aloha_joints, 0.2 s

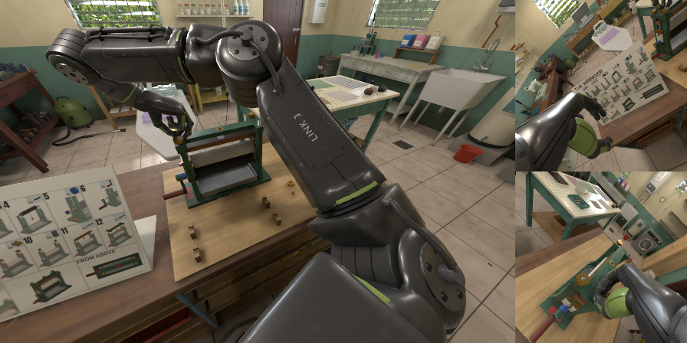R joints 122 7 -119 59 101 -113 128, 557 -158 277, 0 0 -100, -2 -100 0, 0, tips 21 47 120, 22 55 123, 6 65 125, -10 43 56, -22 42 51. L joints 132 82 -84 119 103 -94 26, 352 330 340, 0 0 -100, -97 26 0, 40, tips 14 -20 124, 24 -74 126, 7 -75 125, -10 -40 66, -22 -40 59. Torso joints 431. Base. Head -41 42. Camera 89 -54 527, 56 -49 -67, -65 -76 0
[2.298, 1.435, -1.467, 2.076, 1.805, -1.642, 0.459, 0.41, 0.014, -0.020, 0.124, 0.024, -0.074, 0.126, 0.007, -0.075, 0.125, -0.010, -0.040, 0.066, -0.022, -0.040, 0.059, 2.132, 0.128, -2.072, 1.032, 1.760, -1.974, 2.241, 0.00, 0.021, 0.047, 0.120, 0.022, 0.055, 0.123, 0.006, 0.065, 0.125, -0.010, 0.043, 0.056, -0.022, 0.042, 0.051, 0.431, 0.000, 0.000, 0.000, -0.713, 0.733]

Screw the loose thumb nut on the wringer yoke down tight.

[2.297, 1.435, -1.468, 2.074, 1.804, -1.641, 0.458, 0.42, 0.015, -0.019, 0.124, 0.024, -0.074, 0.126, 0.007, -0.075, 0.125, -0.010, -0.040, 0.065, -0.021, -0.040, 0.059, 2.139, 0.141, -2.066, 1.065, 1.761, -1.971, 2.248, 0.06, 0.016, 0.037, 0.123, 0.023, 0.062, 0.125, 0.006, 0.063, 0.124, -0.010, 0.042, 0.058, -0.022, 0.041, 0.053, 0.431, 0.000, 0.000, 0.000, -0.712, 0.733]
